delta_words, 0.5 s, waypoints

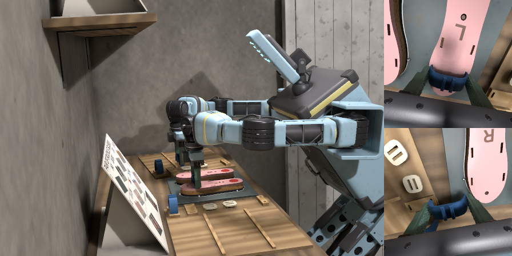R -78 474 1765, -1 100 1, 25 1 -97, 69. L -17 503 1551, -1 100 0, 16 1 -99, 69. Base. Camera 559, -1 19 98, 100 6 0

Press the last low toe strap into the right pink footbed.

R right 4 up 1 near 10 cw 1 close 9 L down 1 tipright 1 close 9 B500500500
